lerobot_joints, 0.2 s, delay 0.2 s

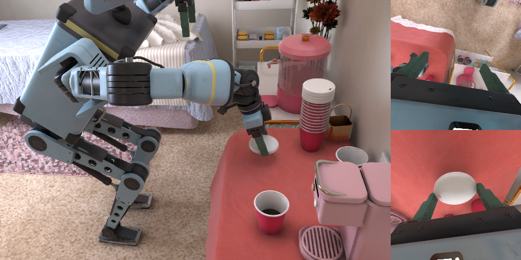R joints -23 138 53 95 95 -58 49, 649 -274 68, 31 0 -95, -1 100 0, 84. L joints 163 -5 -73 72 -62 111 -93, 424 -85 354, 0 0 -100, 0 100 0, 110. Torso joints 181. Camera 617 -1104 709, -16 80 -58, 99 14 -8
{"right_j1.pos": -22.9, "right_j2.pos": 138.3, "right_j3.pos": 52.8, "right_j4.pos": 94.8, "right_j5.pos": 94.8, "right_j6.pos": -58.2, "right_j7.pos": 48.9, "right_grip.pos": 77, "left_j1.pos": 162.7, "left_j2.pos": -4.9, "left_j3.pos": -73.2, "left_j4.pos": 71.7, "left_j5.pos": -61.7, "left_j6.pos": 111.0, "left_j7.pos": -93.2, "left_grip.pos": 100, "t1.pos": 181.2}

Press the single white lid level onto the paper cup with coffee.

{"right_j1.pos": -16.5, "right_j2.pos": 133.1, "right_j3.pos": 54.1, "right_j4.pos": 90.5, "right_j5.pos": 101.3, "right_j6.pos": -65.5, "right_j7.pos": 37.2, "right_grip.pos": 68, "left_j1.pos": 162.7, "left_j2.pos": -4.9, "left_j3.pos": -73.2, "left_j4.pos": 71.7, "left_j5.pos": -61.7, "left_j6.pos": 111.0, "left_j7.pos": -93.2, "left_grip.pos": 100, "t1.pos": 181.1}
